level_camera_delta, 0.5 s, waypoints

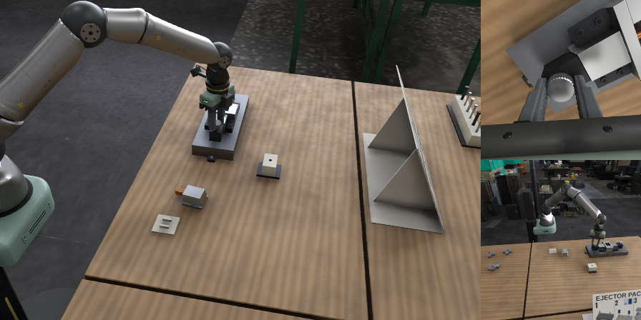R -33 768 1092, -1 100 0, 57 1 82, 31. Base. Camera 1713, 3 64 77, 100 -5 0

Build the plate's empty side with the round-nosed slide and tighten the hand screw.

R500500500499626500494 B500500500
